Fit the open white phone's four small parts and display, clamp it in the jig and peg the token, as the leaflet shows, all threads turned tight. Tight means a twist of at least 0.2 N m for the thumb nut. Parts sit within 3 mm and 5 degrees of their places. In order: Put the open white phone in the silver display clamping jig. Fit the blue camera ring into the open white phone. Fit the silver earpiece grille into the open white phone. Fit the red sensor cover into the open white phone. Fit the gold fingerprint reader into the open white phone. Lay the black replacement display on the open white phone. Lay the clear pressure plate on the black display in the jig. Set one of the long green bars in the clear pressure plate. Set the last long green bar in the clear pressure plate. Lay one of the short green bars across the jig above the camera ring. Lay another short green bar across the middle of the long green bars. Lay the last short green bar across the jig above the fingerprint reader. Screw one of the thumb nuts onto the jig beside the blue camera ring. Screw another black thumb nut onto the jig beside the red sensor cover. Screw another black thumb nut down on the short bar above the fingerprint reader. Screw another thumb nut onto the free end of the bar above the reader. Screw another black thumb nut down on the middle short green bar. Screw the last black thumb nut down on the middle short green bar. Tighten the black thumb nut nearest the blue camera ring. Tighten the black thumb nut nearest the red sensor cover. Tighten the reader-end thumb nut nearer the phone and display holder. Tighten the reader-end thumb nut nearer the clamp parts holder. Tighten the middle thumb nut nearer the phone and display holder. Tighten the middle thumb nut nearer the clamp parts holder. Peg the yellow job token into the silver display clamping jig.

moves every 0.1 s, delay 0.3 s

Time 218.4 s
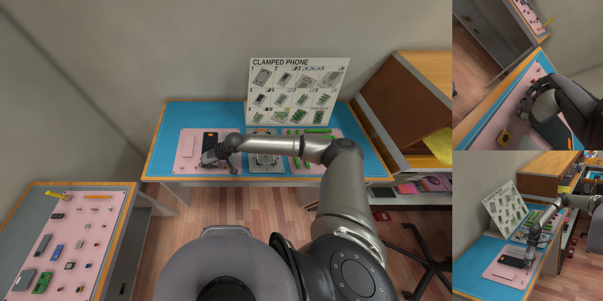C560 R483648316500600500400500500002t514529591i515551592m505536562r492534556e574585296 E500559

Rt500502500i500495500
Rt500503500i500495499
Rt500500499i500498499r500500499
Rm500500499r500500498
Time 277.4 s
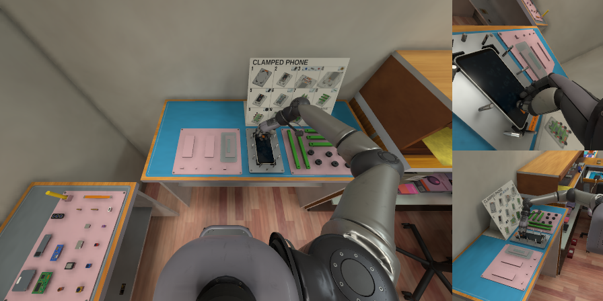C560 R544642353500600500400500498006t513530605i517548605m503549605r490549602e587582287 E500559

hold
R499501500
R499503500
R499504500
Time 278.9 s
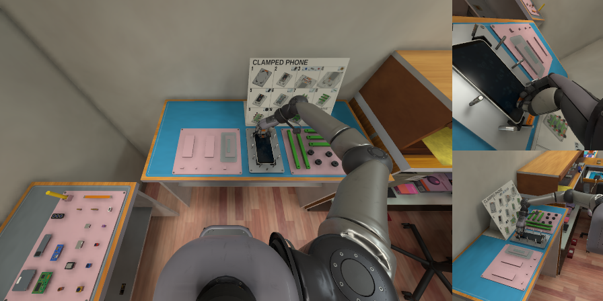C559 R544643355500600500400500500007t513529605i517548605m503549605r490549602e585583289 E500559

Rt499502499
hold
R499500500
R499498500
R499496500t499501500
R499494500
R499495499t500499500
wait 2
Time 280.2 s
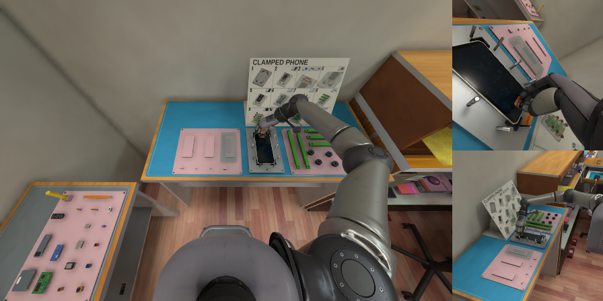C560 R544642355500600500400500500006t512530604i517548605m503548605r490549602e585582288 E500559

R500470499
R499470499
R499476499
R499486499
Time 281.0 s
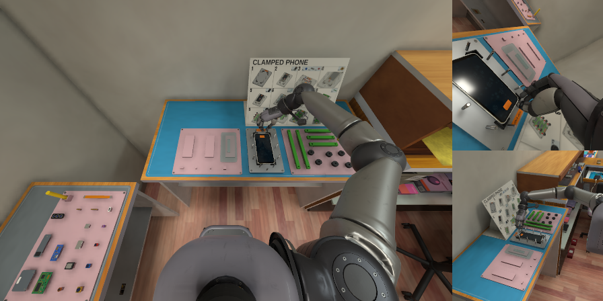C560 R544630355500600500400500500006t512530604i517548605m503548605r490549602e587577288 E500559

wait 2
Rt500496502i501506502m500503501r500499499
Rt500486502i501516503m500513502r501492494
Rt500472501i502526502m501526502r502483478
Rt501468499i501527500m502534500r502485464
Rt501475498i501524497r501495464
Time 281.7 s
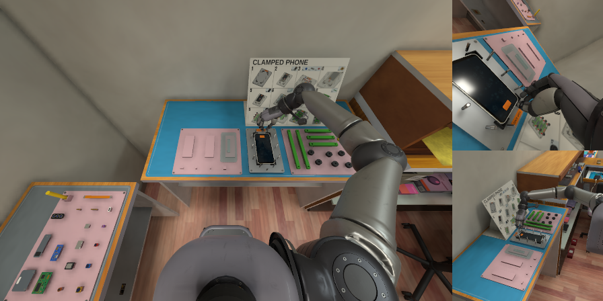C560 R544630355500600500400500500016t512525606i518555607m503553606r490547600e587577288 E500559

Ri501516496r500500478
Rt500492498m500507498
Rr500500496
R499498499m500503499r500501497
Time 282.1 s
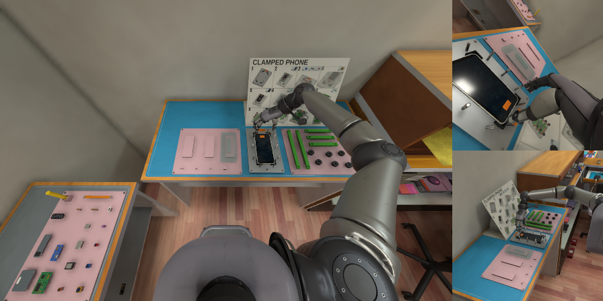C560 R544630355500600500400500500079t513494605i520586605m505585607r492533560e587577288 E500559

R496494498
R490490497t500504501i500497500m500496500
R475491492t500512501i500490500m500488500e500501500
R459494487t500513501m500488500
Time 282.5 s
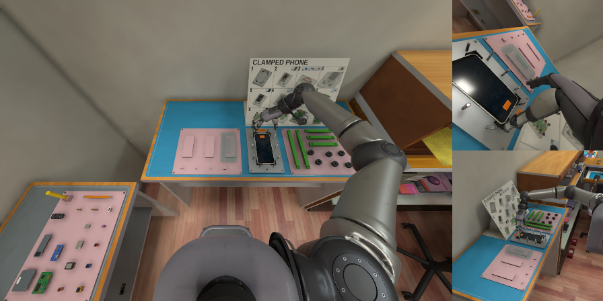C560 R544630355500600500400500500081t513490603i520586605m505589605r492533556e587577288 E500559

R445497482t500512500i500494499m500488500
R436498479500501500500t500511500i500493499m500488500
R432499478t500513500i500490500m500488500
R433501478t500512500i500489500m500488500
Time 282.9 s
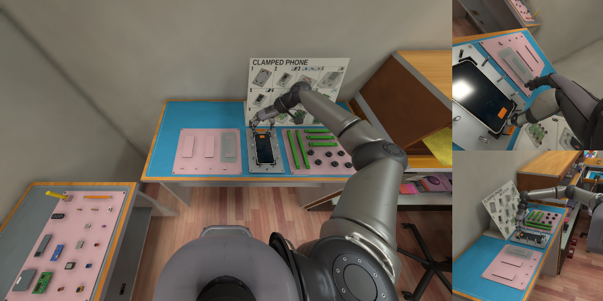C560 R535628353500600500400500500063t513501605i520576606m505578605r492534556e586577288 E500559

R442508481t500504500m500495500e484504512
R454516484t500503500i500495500m500496500
R469524489t500499500i500499500m500499500
R481528493t500504499i500497499m500497499r500500499
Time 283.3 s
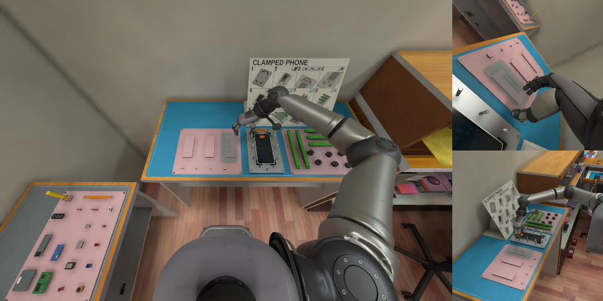C560 R512629346501600500400501501036t513515605i520564606m505563605r492534556e582576292 E500559

R490528496t500503500i500498500m500499500r500501500
R495524498t500503500i500497500m500498500r500500499
R498515499t500501500i501500500m501500500r500500501
hold
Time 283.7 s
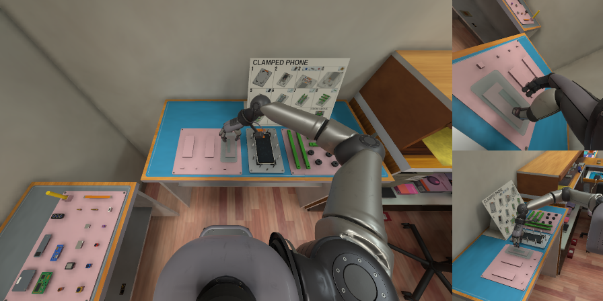C560 R505636343500600500400500501032t513517604i519561605m505561605r492534555e579579294 E500559

Ri500501500
hold
Rm499500500
hold
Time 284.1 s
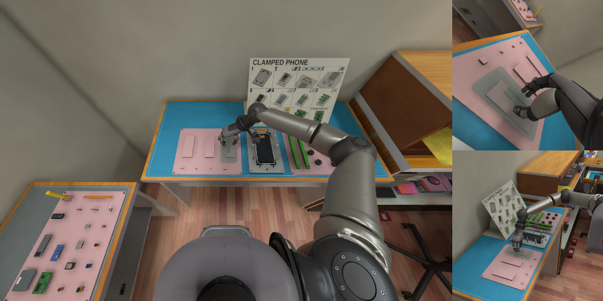C560 R504641343500600500400500501030t513519604i520561605m506561605r492534556e578581294 E500559

R499501500
R499504500
R499507499
R498509499
R498508499t500504500i500495500m500496500
hold
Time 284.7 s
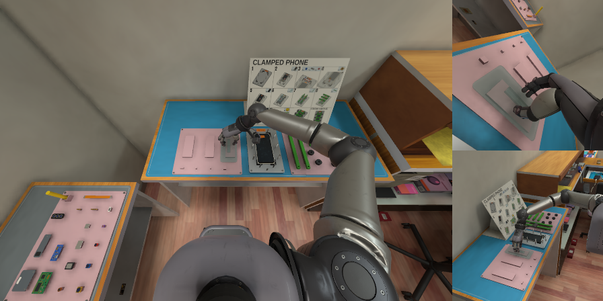C560 R504642343500600500400500501030t513519604i520561605m505561605r492534556e578582294 E500559

Rt500504500i500495500m500496500
Rt500504500i500495500m500496500
Ri500495500m500496500
Rt499503500i500494500m500496500
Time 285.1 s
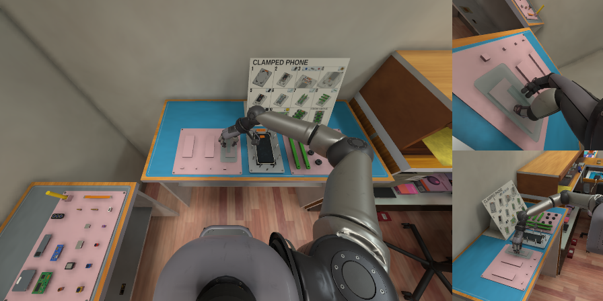C560 R504644343500600500400500501022t513522604i520556605m505557605r492534556e577582294 E500559

Rt499503500i500494500m500496500
Rt500504500i500494500m500495500
R500498499t500499500i500499499m500495500
R500495499m500495500
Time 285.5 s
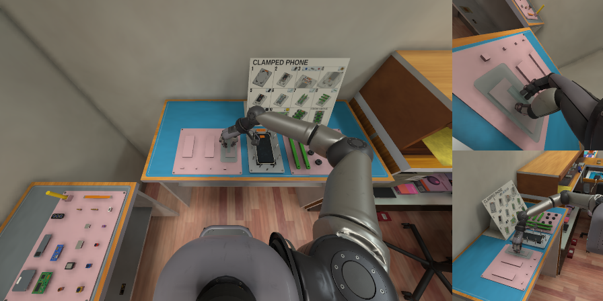C560 R504644343500600500400500501014t513525604i520551606m505553605r492534556e577582294 E500559

R500492500t500505499i499496499m500499499r500500499
R499489500t501513497i499493499m500498498r500500498
R498490499t502517495i499491498m500497498r500500497
R499493499m500495497
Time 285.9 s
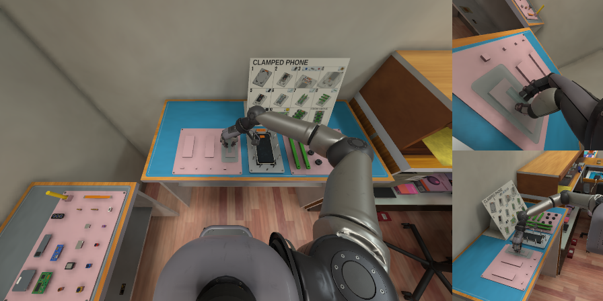C560 R504644343500600500400500501013t512524605i520549605m505548606r492534556e577582294 E500559

R499496499t502515495i498490496m500493497r500500498
Rr500500498
Rr500500498
hold
